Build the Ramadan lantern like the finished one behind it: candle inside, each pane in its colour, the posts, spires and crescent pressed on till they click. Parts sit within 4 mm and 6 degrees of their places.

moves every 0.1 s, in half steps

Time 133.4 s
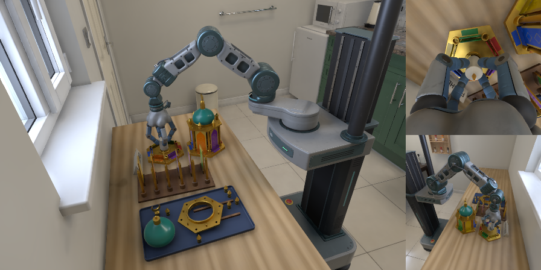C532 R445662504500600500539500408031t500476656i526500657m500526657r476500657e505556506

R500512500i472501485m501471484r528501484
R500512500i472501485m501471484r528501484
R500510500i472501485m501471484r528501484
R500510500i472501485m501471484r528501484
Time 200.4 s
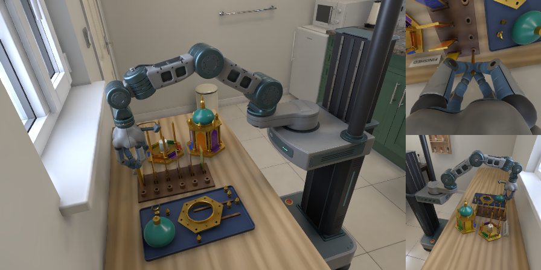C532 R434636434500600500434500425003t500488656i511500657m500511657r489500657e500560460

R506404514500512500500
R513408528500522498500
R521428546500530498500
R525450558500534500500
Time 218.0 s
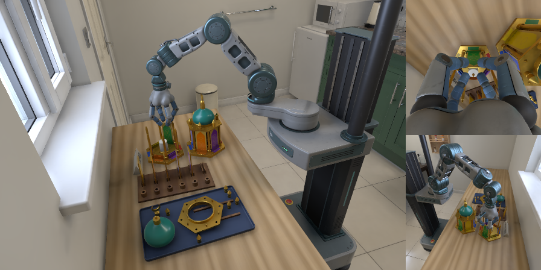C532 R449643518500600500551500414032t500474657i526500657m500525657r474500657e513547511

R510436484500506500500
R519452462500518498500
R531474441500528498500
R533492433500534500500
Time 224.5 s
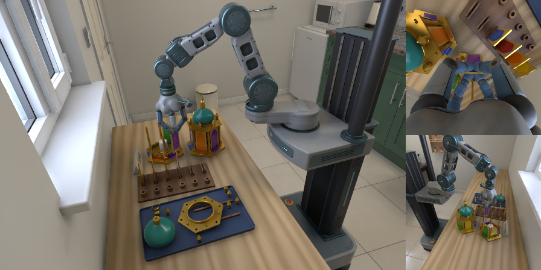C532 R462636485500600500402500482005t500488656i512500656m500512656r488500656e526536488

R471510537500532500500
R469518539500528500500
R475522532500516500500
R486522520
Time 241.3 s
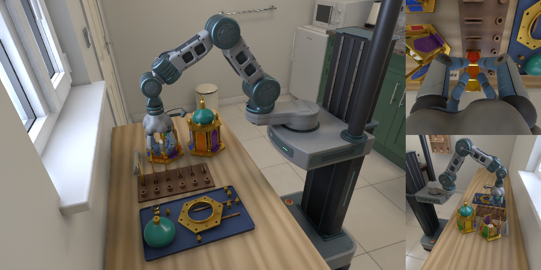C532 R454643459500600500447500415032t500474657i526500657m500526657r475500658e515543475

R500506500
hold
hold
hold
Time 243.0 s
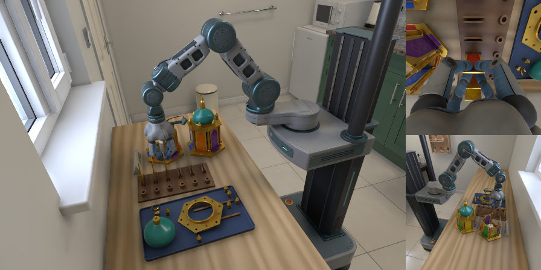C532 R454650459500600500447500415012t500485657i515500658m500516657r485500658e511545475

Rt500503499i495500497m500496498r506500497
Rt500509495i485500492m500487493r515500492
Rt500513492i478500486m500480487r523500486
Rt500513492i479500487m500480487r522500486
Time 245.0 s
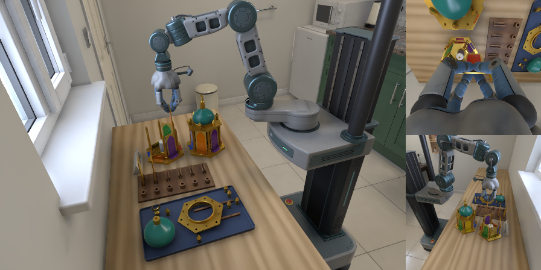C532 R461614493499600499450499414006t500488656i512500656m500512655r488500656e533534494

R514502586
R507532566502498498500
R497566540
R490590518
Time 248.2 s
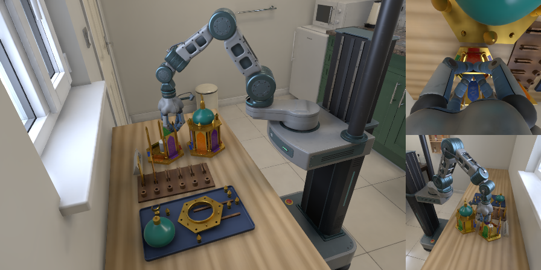C532 R459649508500600500452500412006t500488655i512500656m500512655r488500656e517541502

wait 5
Rt500507496i488500493m500489494r513500492
Rt500501499i498500499m500498499r502500499
Rt500498500i502500500m500502500r498500500
Rt500496500i504500500m500504500r496500500
Rt500492500i509500500m500508500r491500500
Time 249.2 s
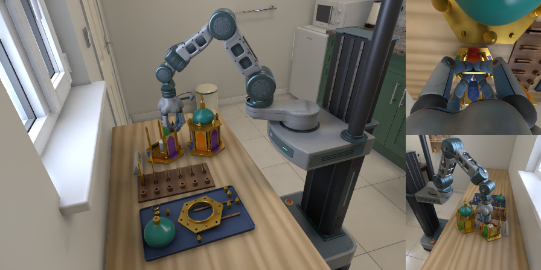C532 R459649508500600500452500412012t500484656i515500656m500516656r485500657e517541502

Rt500489501i512500501m500512501r488500500
Rm500510501
Ri506500501m500505501r494500501
R500490500t500499501i502500501r498500501
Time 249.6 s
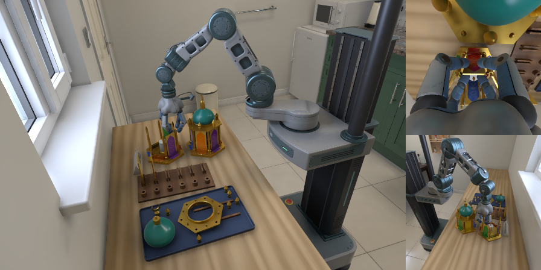C532 R459649508500600500452500412032t500475657i526500657m500525657r474500657e517541502

R500466500m500500501
R498450496
R494450484
R487464462
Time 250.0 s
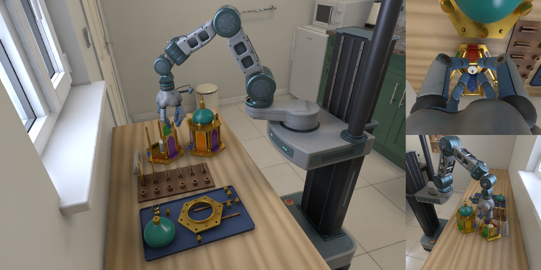C532 R459640506500600500452500412032t500475657i526500658m500525658r474500658e521539501

R477480436500502500500
R470490415
R466494405500504500500
R466496401500504500500
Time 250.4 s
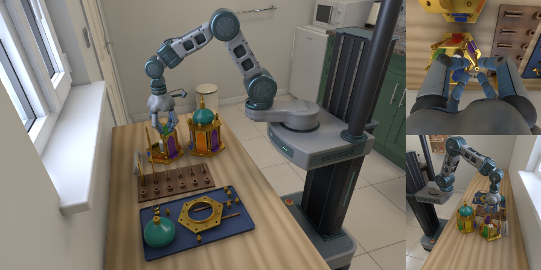C532 R452637488500600500450500413032t500475657i526500658m500525658r474500658e518540492

R466496401500504500500
R466496401500504500500
R464496401500504500500
R466502405
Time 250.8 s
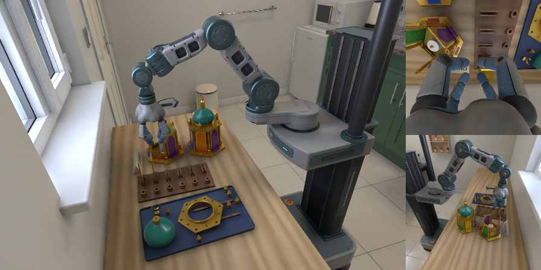C532 R445636467500600500448501415032t500475657i526500658m500525658r474500658e512544480

R472514419
R479524440498502502500
R489528468
R496524490
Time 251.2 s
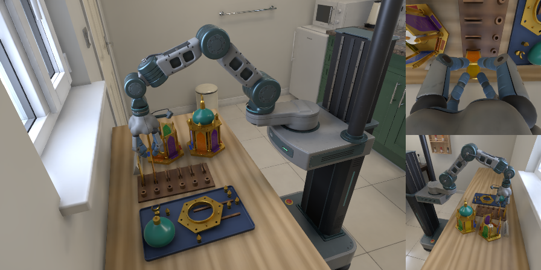C532 R441642456500600500447500415032t500475657i526500658m500525658r474500658e507549473

R500516500
R500508500
hold
hold
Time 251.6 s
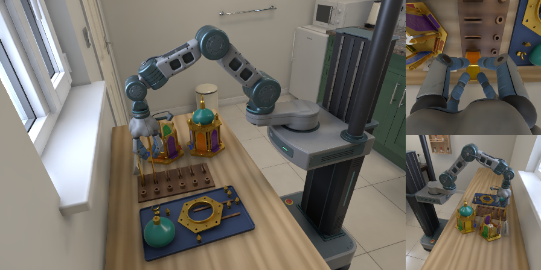C532 R441643456500600500447500415032t500475657i526500658m500525658r474500658e506550473

hold
hold
hold
R500516500
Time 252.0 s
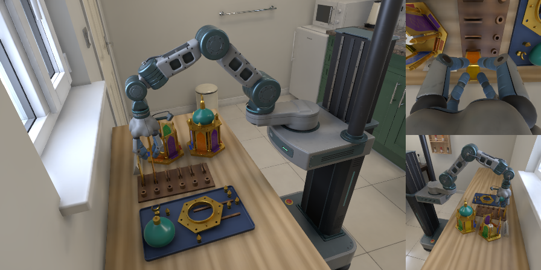C532 R441643456500600500447499415032t500475657i526500658m500525658r474500658e506550473

R500530500
R500534500
R500528500
R500516500
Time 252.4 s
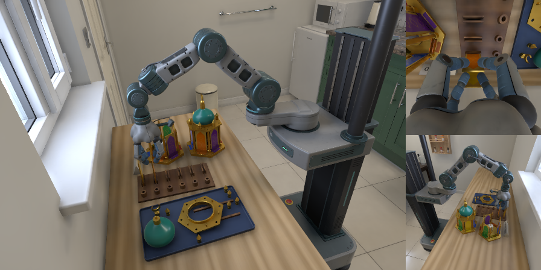C532 R441650456500600500447500415032t500475657i526500658m500525658r474500658e504552472

R500506500
hold
Rt500506500i493500500m500494500r506500500
Rt500512500i487500500m500488500r512500500
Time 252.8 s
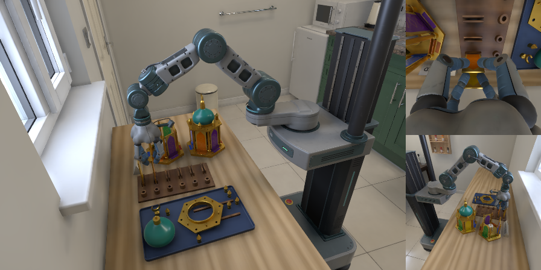C532 R441650456500600500447500415027t500478658i523500658m500523658r476500658e504552472

Rt500507500i493500500m500493500r507500500
Rt500505498i492500497m500491497r508500497
Rt500503500i496500500m500496500r505500500
Rt500506498i491500496m500492496r508500496
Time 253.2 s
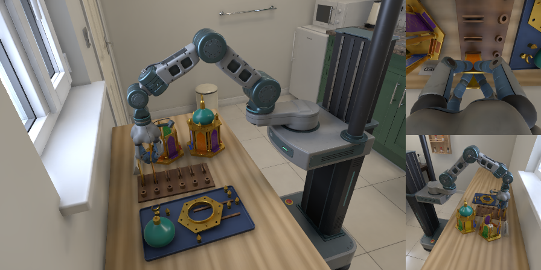C532 R441650456500600500447500415011t500485657i515500657m500515657r485500657e504552472

Rt500511495i484500492m500485492r515500492
Rt500515491i477500485m500477485r522500486
Rm500479487
Rt500512493i479500487r520500488
Ri480500488
hold
Rr519500488
R500498500
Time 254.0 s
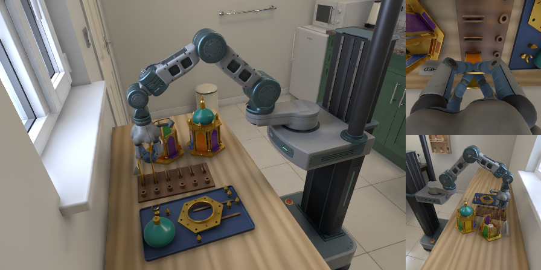C532 R441650456500600500447500415006t500488656i512500656m500512656r488500656e504552472

R500488500
R500474500
R500462500
R500456502500498500500
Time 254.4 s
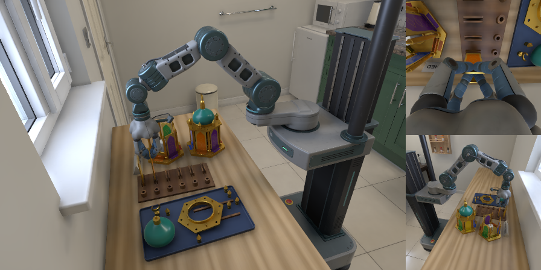C532 R441644456500600500447499415006t500488656i512500656m500512656r488500655e505550472

R500458514500488500500
R499462528500476498500
R499476538500468498500
R499488538500464500500
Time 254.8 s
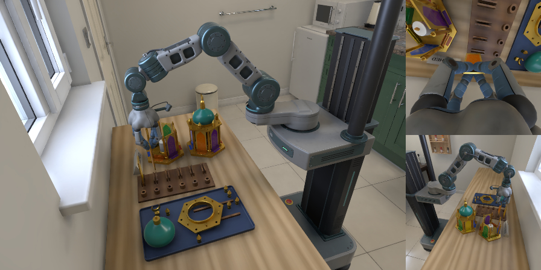C532 R441638462500600500464500407006t500488656i512500656m500512656r488500655e507548476

R499494536500462500500
R499496534500462500500
R499498532500462500500
R499496530502462500500
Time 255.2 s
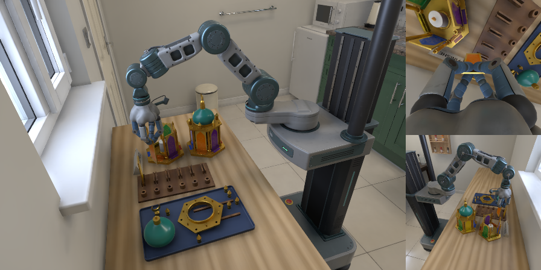C532 R441637469500600500491500400006t500488656i512500656m500512656r488500655e508547481

R499496530502462500500
R499496530500462500500
R499498532500462500500
R499498532500462500500
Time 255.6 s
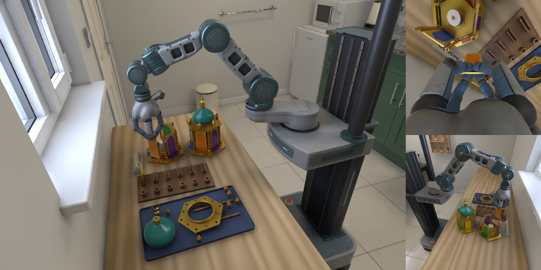C532 R441636476500600500520500402006t500488656i512500656m500512656r488500655e508547485

R499500534500462500500
R499502536500462500500
R501510544500464500500
R501516546500468500500
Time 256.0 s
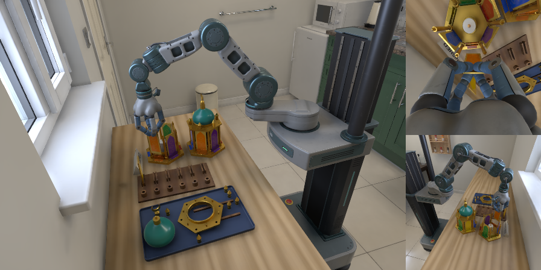C532 R441638484500600500546500411006t500488656i512500656m500512656r488500655e508547490

R503522538500480500500
R504524526
R502520514
R502512508
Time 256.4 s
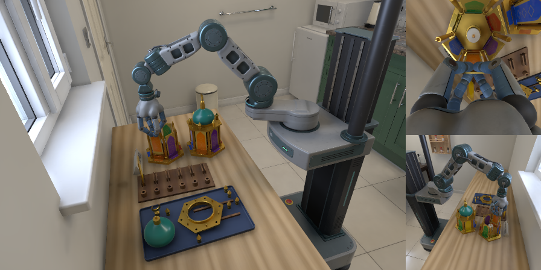C532 R441642489500600500551500414006t500488656i512500656m500512656r488500655e507548493

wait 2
Ri480501487r519501488
Ri480501487r519501488
Ri480501487r519501488
Ri480501487r519501488
Ri480501487r519501488
Ri480501487r519501488
R500500500i480501487r519501488
R500504500i480501487r519501488
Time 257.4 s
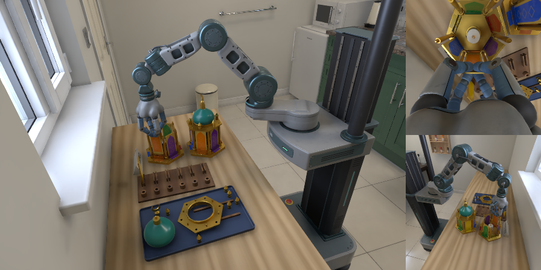C532 R441642489500600500551500414006t500488656i512500656m500512656r488500655e507548493

R500510498i480501487r519501488
R500512498i480502487r519502488
R500512500i480502487r519502488
R500512500i480502487r519502488
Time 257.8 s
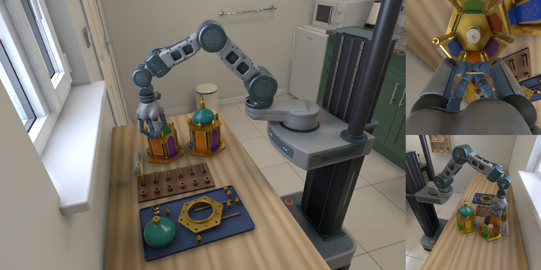C532 R441645489500600500551500414006t500488656i512500656m500512656r488500655e506549493

R500512500i480502487r519502488
R500510500i480502487r519502488
R502510500i480502487r519502488
R502510500i480502487r519502488
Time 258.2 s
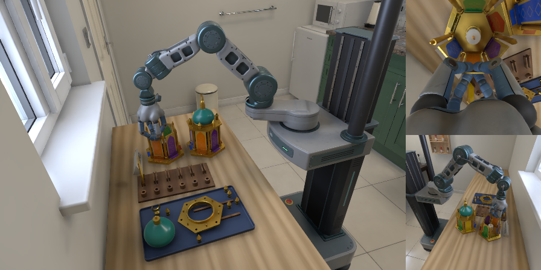C532 R441647489500600500551500414006t500488656i512500656m500512656r488500655e506550493

R500512500i480502487r519502488
R498510500i480502487r519502488
R500508502i480502487r519502488
R500506502i480502487r519502488
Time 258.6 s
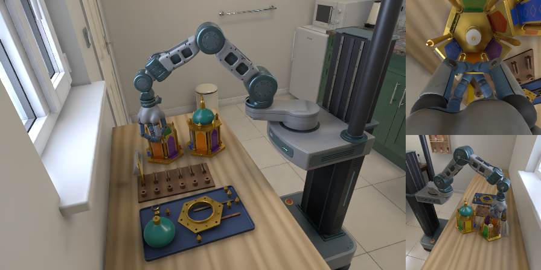C532 R441649489500600500551500414005t500488656i512500656m500512656r488500655e505551493

R500506500i480502487r519502488
R500500500i480502487r519502488
R500500500i480502487r519502488
Ri480502487r519502488
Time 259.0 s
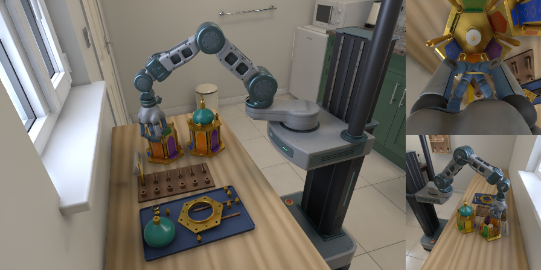C532 R441649489500600500551500414005t500488656i512500656m500512656r488500655e505551493

Ri480502487r519502488
Ri480502487r519502488
Ri480502487r519502488
Rt500511494i482502489m500482490r517502490
Rt500505498i492501496m500492496r508501496
Rt500499500i501500500m500501500r499500500
Rt500497500i503500500m500503500r497500500
Rt500496500i504500500m500504500r496500500
Rt500490500i510500500m500510500r490500500
Rt500488501i512500501m500512501r488500501
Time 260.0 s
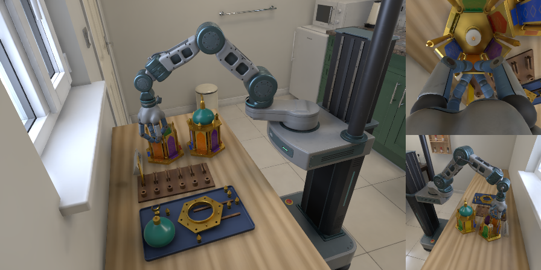C532 R441649489500600500551500414015t500483656i517500656m500517656r483500656e505551493

Rt500491501i509500501m500509501r491500501
Rt500496501m500504501r496500501
R500480500
R500452498r500500501
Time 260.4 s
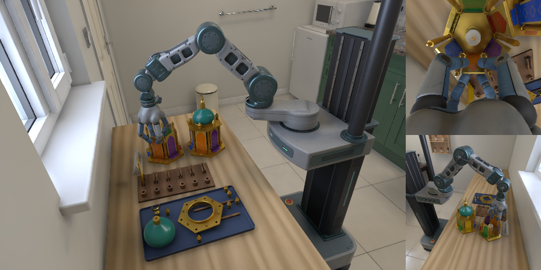C532 R441648489500600500551500414033t500474657i525500657m500526657r474500657e505550493

R496444488500506500500
R490456474500518500500
R487474462500530500500
R485486458500536500500
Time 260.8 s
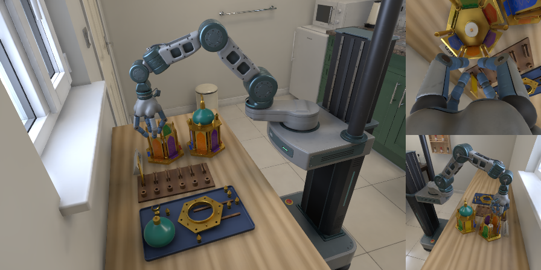C532 R440638484500600500540500408032t500474657i526500657m500526657r474500658e507548490

R485494458500538500500
R487498460500538500500
R489500462500538500500
R489498466500538500500
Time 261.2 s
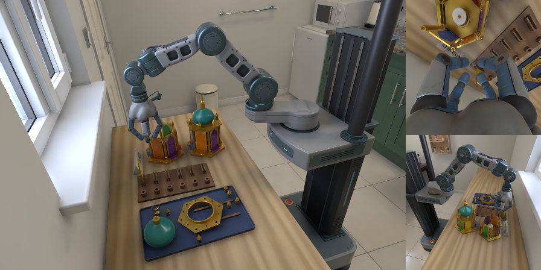C532 R437638476500600500513500401032t500474657i526500657m500526657r474500658e505550485

R489498466500538500500
R487498466500538500500
R487496464500538500500
R489498464500538500500
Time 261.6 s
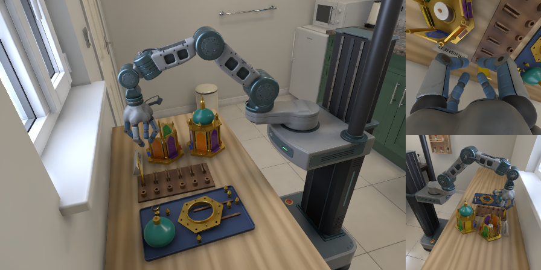C532 R434637468500600500484500401032t500474657i526500657m500526657r474500658e503552479

R487498462500538500500
R485500460500540500500
R485506454500538500500
R483514448500534502500
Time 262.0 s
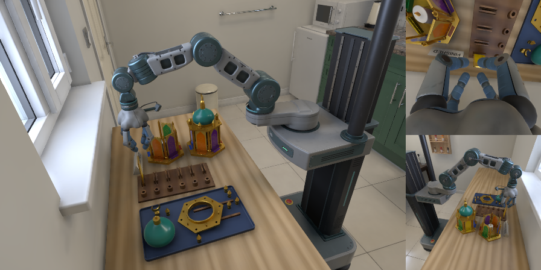C532 R431637459501600500456501410032t500474657i526500657m500525657r474500658e500556473

R485522458500524502500
R490528476
R496524490
R500516498
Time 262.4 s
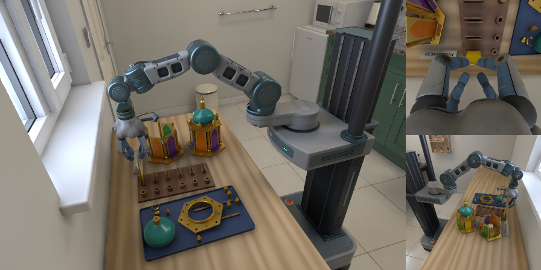C532 R429642453500600500447500415032t500474657i526500657m500526657r474500658e498560469

hold
R500502500
hold
hold
hold
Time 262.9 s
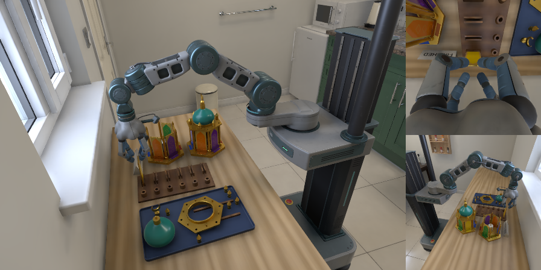C532 R429643453500600500447500415032t500474657i526500657m500526657r474500658e497560469

R500516502
R500530502
R500534500
R500528500
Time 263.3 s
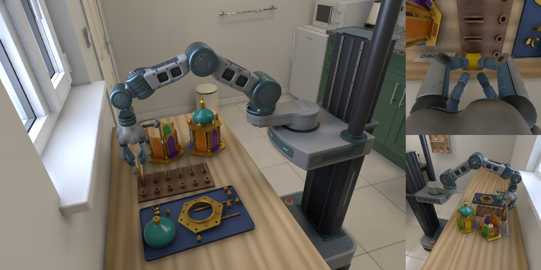C532 R429649453500600500447500415032t500474657i526500657m500526657r474500658e496562469

R500518500
hold
hold
Rt500505500i495500500m500495500r506500500
Rt500511500i489500500m500489500r512500500
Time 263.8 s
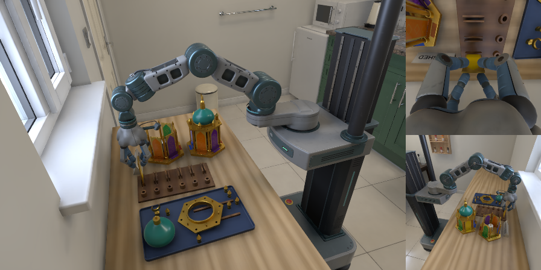C532 R429650453500600500447500415031t500475657i525500657m500525657r475500658e496562469

Rt500511500i489500500m500489500r512500500
Rt500501499i498500499m500497499r503500498
Rt500506497i490500495m500490495r511500494
Rt500502499i497500499m500497499r504500498
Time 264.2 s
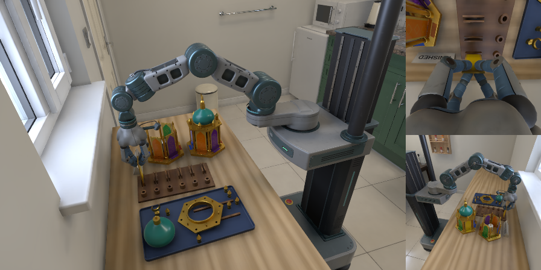C532 R429650453500600500447500415014t500483656i516500656m500516656r485500656e496562469

Rt500509497i488500495m500488495r513500495
Rt500513494i482500490m500482490r519500490
Rt500515492i478500487m500479487r522500487
Rm500480488
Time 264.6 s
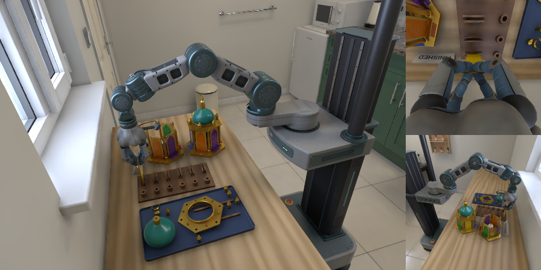C532 R429650453500600500447500415006t500487656i513500655m500512655r489500656e496562469

Rt500513493i480500488
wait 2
R500488500
R500474500
R502460500
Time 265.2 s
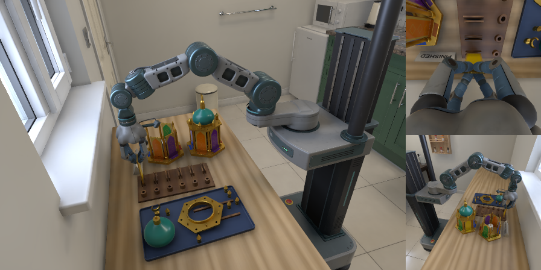C532 R429647453500600500447500415006t500487656i513500655m500512655r489500656e497561469

R502450500
R500428500
R500408506500502498500
R504402524500512498500
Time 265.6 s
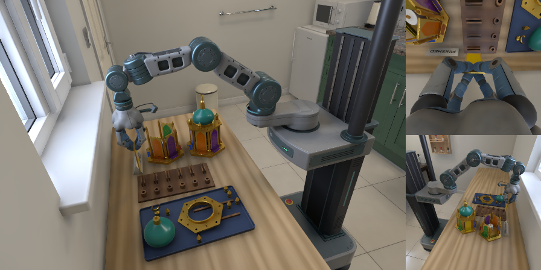C532 R429630454500600500446500416006t500487656i513500655m500512655r489500656e499558469

R509412546500524500500
R513434568500532500500
R515456578500536500500
R512472580500538498500
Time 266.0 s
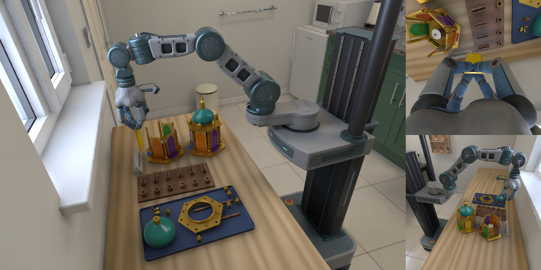C532 R432617468499600500427500431006t500487656i513500655m500512655r489500656e503551476

R513478578500538498500
R513482576500540500500
R513482572500540500500
R513482572500538500500
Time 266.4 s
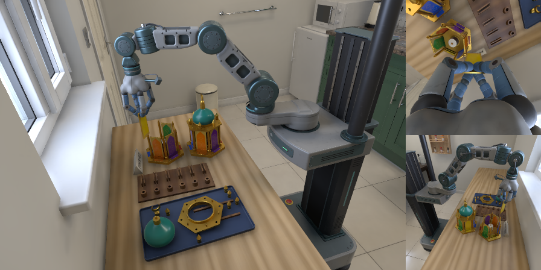C532 R434613484500600500411500455006t500487656i513500655m500512655r489500656e506548484

R513484574500538498500
R513486578500538498500
R512492582500538500500
R510514582500538500500
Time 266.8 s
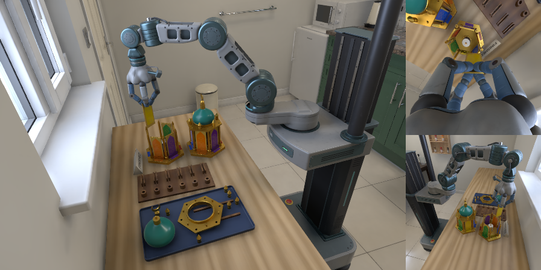C532 R437611501500600500402500482006t500487656i513500655m500512655r489500656e508547491

R505540578500534500500m500481489r521500486
R497574560502524500500
R491596540502516500500
R490600522
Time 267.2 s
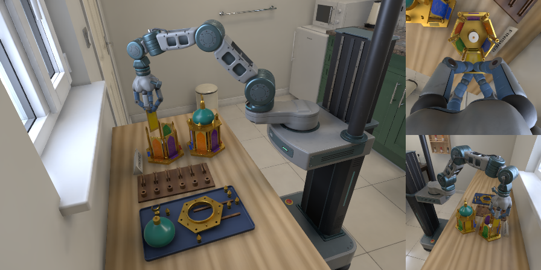C532 R436628513501600500400501499006t500487656i513500655m500512655r489500655e506550497

R490592512
R492570508
R496544504500500502500
R498524502
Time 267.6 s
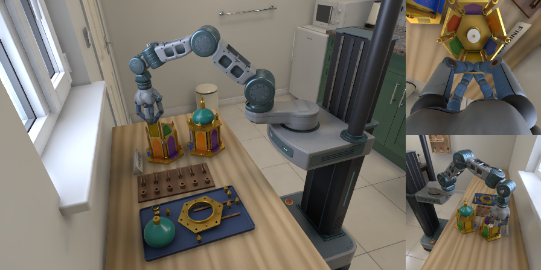C532 R434641515500600500400500499006t500487656i513500655m500512655r489500655e501554499

R500512502
R498506500
hold
hold
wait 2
